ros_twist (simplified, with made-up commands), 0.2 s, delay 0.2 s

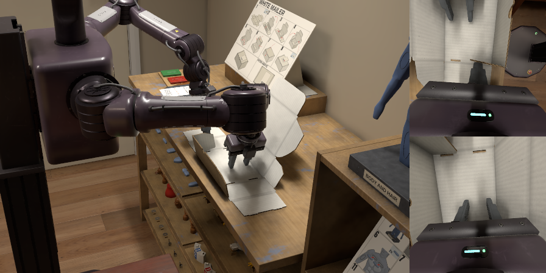R 504 -21 18, 1 38 -92, 100 -1 0, 40. L 452 107 54, 4 -38 -93, -100 2 -5, 0. Base. Camera -90 -1219 829, 33 82 -48, 93 -37 1

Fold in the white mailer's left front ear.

right_twist: {linear: {x: 0.000, y: 0.000, z: 0.000}, angular: {x: 0.00, y: 0.00, z: 0.00}}
right_gripper: {position: 0.040}
left_twist: {linear: {x: -0.048, y: -0.082, z: -0.032}, angular: {x: 0.00, y: 0.00, z: 0.00}}
left_gripper: {position: 0.000}
cmd_vel: {linear: {x: 0.000, y: 0.000}, angular: {z: 0.00}}
